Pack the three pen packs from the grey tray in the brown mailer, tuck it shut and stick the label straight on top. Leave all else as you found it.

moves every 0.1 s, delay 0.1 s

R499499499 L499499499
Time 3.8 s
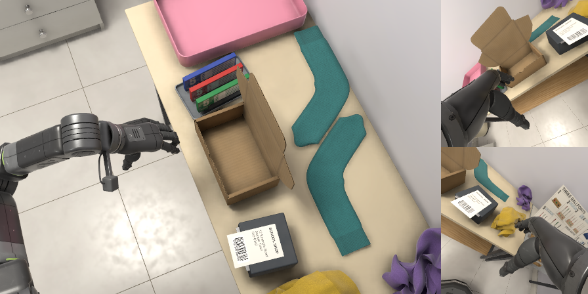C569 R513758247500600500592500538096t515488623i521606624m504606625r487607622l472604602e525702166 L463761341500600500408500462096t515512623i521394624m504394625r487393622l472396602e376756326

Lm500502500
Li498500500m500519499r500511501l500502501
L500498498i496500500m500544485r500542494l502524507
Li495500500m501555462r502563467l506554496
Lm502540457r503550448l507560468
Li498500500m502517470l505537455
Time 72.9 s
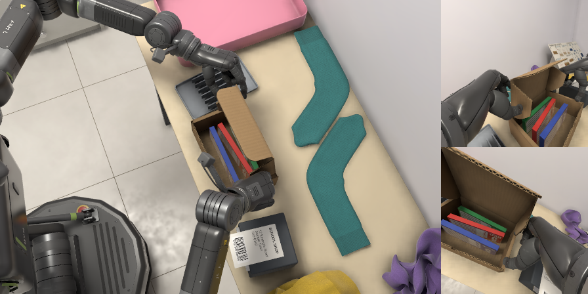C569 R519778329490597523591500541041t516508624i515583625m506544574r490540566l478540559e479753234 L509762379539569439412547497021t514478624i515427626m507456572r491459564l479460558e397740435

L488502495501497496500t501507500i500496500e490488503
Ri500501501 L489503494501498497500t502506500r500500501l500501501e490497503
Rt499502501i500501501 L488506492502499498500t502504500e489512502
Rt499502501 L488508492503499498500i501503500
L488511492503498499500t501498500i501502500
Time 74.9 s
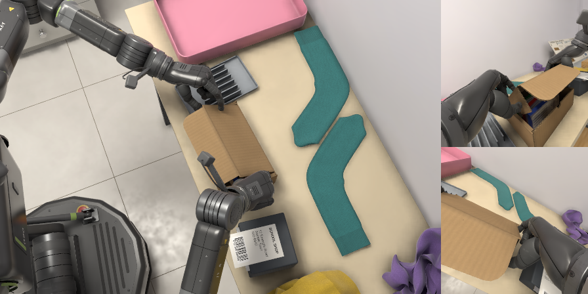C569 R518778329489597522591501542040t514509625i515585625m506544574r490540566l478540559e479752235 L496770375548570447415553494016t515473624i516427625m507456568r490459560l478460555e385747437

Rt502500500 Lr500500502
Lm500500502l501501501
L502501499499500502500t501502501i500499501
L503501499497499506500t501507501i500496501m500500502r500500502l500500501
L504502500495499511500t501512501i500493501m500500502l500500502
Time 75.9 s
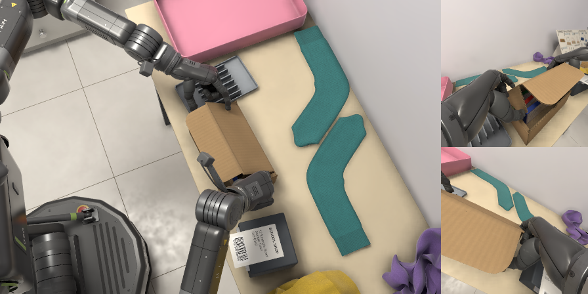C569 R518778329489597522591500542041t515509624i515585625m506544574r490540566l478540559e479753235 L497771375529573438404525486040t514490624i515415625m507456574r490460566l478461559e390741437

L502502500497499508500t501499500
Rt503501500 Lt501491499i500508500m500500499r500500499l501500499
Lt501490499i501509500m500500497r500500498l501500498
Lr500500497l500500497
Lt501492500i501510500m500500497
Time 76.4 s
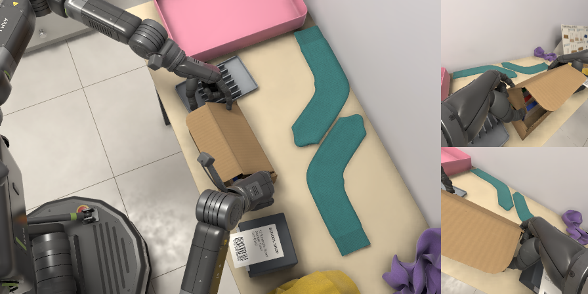C569 R518778329489597522591500542041t515509624i515585625m506544574r490540566l478540559e479753235 L497771375522573436403516484038t514488624i515415625m507456572r490460565l479461558e392739436

Ri499500500 L501501499500501501500t501491500i500511500m500500497r500500497l500500498
L497497498500504502500t501490500i500512500m500500497l501499498
L493491497500507502500t501489499i500513500m500500497r500500497l501499498
Rt503502501 L490487496501510503500t502491499m500500497r500500497l501499498
L489484495501511503500i502516499m500500497l500500498
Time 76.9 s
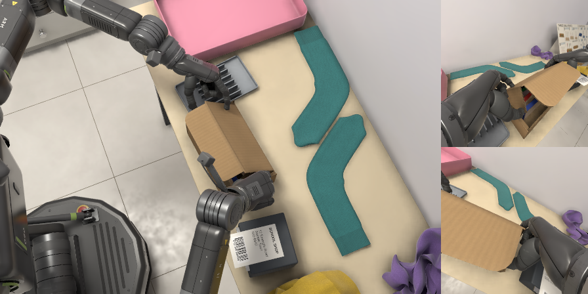C569 R518779329489597522591501542041t514508624i516585625m506544574r490540566l478540559e479753235 L495769375517574435402514490036t514486624i514414625m507456567r490460560l479460555e392739437

Rt503503501 L489483494500508505500t501495500i502510500m500500497r500499498l500500498
L490483494498505507500t501495500i501506500m500499498l500499498
Rt501503501i501500500 L491484494496501510500m500499500l500499499
L493486494495498513500m500500501r499499500
Rt500503501 L496489494495493514500m500500503r499499501l500501502
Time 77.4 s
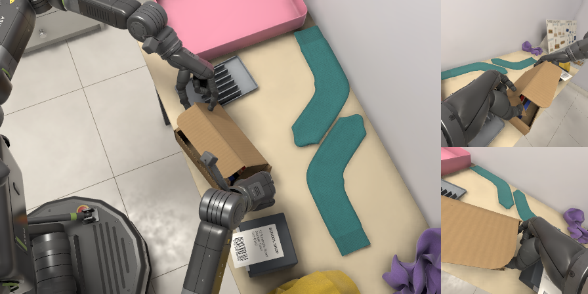C569 R518779329486597521591504542041t518509624i515585625m506544574r490540566l478540559e479752235 L489762373502573431400502499022t514478624i515427625m507455564r490459558l479459552e392737437

L498493494496489514500m500501503r500500502
Rt500503501 L500497495498486511500t500505500i499497500m500502508r500501508l501502507
L501499495499484508500t500511501i500491500m500501507e500490500
L501500495500486505500t500512501i500488500e500491500
Rt499504501 L501500497501492502500t500508500i500489499m500499502l500500501
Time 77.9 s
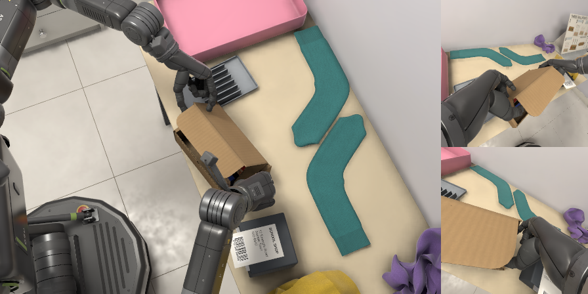C569 R518779329486597521591504542040t518509624i515585625m506544574r490540566l478540559e479752235 L488759370504569428404483478029t515483624i515422625m507457573r490460565l479461559e393732436

Li500497500
Rt499503501 Li500501500
R501500500500500500500 L501500500i500503500
Li500503500
hold
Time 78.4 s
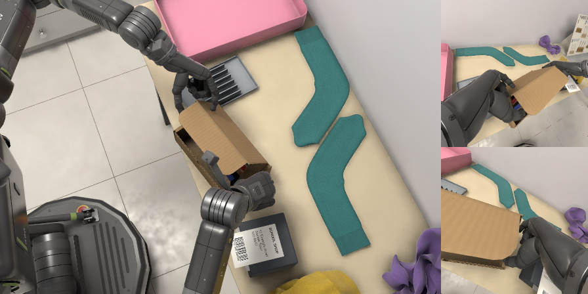C569 R518779329484597520590507542038t517512625i515585625m506544574r490540566l478540559e479752236 L489759370507570429405482473037t515489624i515416625m507457574r490460566l479461559e394731436

Rt498498500
hold
R499501498t498497499
R498508497500501498500 L499500497500496501500
R496518496501501497500t498497499 L499500495501491502500
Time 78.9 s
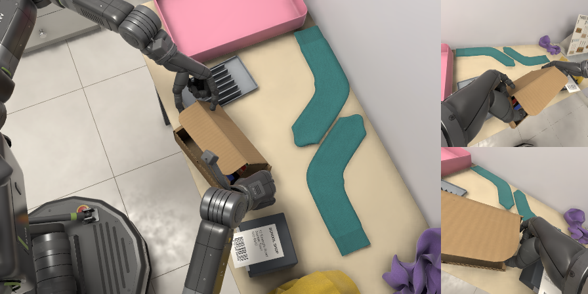C569 R518779329486597521591504542039t516511625i515585625m506544574r490540566l478540559e479752236 L489759370507570429405482473037t515489624i515418625m507457574r490460566l479461559e393731436

R495521495500501498500t498497500 L498500493502486502500
L500501492503483501500
Rt496494501 L502503494504484497500
Rt494492501 L503506495505488492500
Rt494491501 L503509496506493487500i500501501
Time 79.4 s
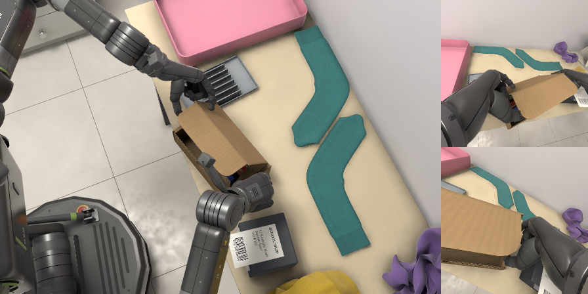C569 R518779329487597522591503541036t518514623i515585625m506544574r490540566l478540559e479753234 L489759368525573436415485450038t513490624i515418625m507457574r490460566l479461559e395729436

Rt494490501 L503511498505497485500t502499501
Rt494489501 L505512499504499485500m499500503
Rt493488501 L507513500503500488500i500500499
L509512500502501493500m499499503
Rt493487500 L510512501500501498500
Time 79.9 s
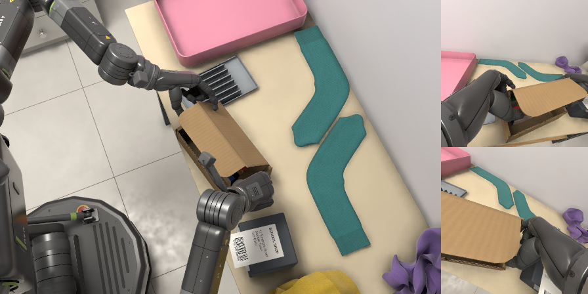C569 R518779329487597522591503541037t517513624i515585625m506544574r490540566l478540559e479753235 L491764369545569443417509445036t516489625i515419625m506457573r490460566l479461559e392735437

L512512502498501502500e505500499
Rt493487500 L512513502497500505500m500499503
L508513501499500503500
Rt492487499 L502514498501500498500i500501501
Rt492487499 L497515495503501495500m501500502
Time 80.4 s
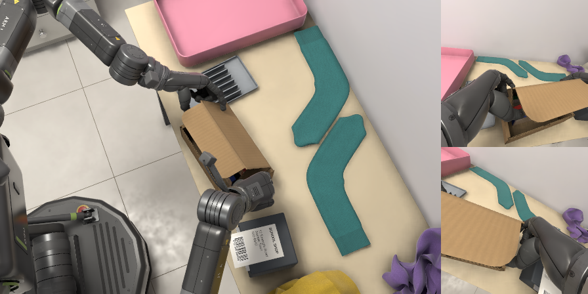C569 R518779329487597522591503541038t516512624i515585625m506544574r490540566l478540559e479753235 L495769371543569441416506445037t516489625i515417625m505456574r490460566l479461559e394736436

Rt492486499 L494515494504501493500t499500499
L493515494504500494500i499504500
L493515493502500496500i499505500
Rt492486499 L495512494501500498500i498507500
hold
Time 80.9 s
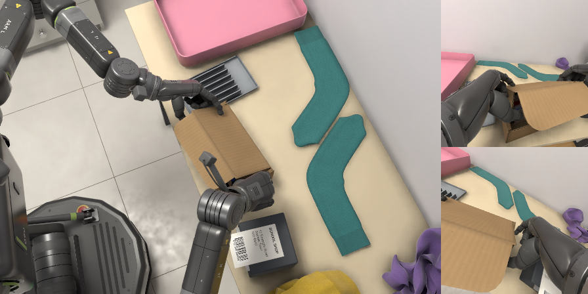C569 R518779329487597522591503541038t516511624i515585625m506544574r490540566l478540559e479753235 L492775369551566445418519446039t515489624i516413626m506456575r490460566l479461559e392741436

Li497509499
Li498510499
Rt492486499 Li498511499
L499504497501500501500i498511500m499500500
L495502498503500498500i498512500
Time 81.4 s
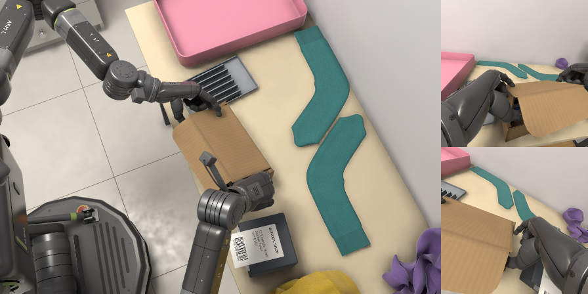C569 R518779329487597522591503541039t516511624i515585625m506544574r490540566l478540559e479753235 L492776369552566445418520446038t515489624i516414625m506457575r490460566l479461559e391742436

Rt493486499 L491499498505499494500
Rt493487499 L488497498508498489500
L487494499510498486500m501500500
Rt493489500 L487493500509498486500
Rt494490500 L487493502508498488500
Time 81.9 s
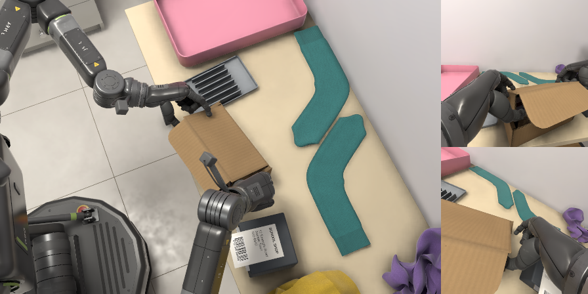C569 R518779329487597522591503541040t517509623i515585625m506544574r490540566l478540559e479753235 L488774369562563454423537448035t515489624i514422625m506457575r490460566l479461559e388746437

Rt494491500 L485492507505499493500i500501500
Rt495491500 L483491512503499497500i501499500
Rt496491500 L482491515i501498500
Rt496492501 L485493513501500501500i501497500
Rt497492501 L492496507i500495500
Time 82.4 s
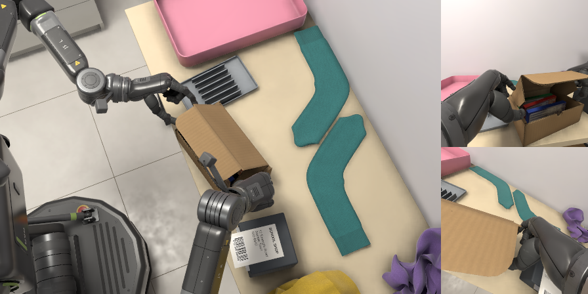C569 R518779329487597522591503541039t517510623i515585625m506544574r490540566l478540559e479753235 L480770374571559460430550449034t515489624i515423625m507457575r490460566l479461559e377744438

Rt497493501 Li500496500
L501500499500500500500
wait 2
R498515498t497493501
R498508498
R499501498
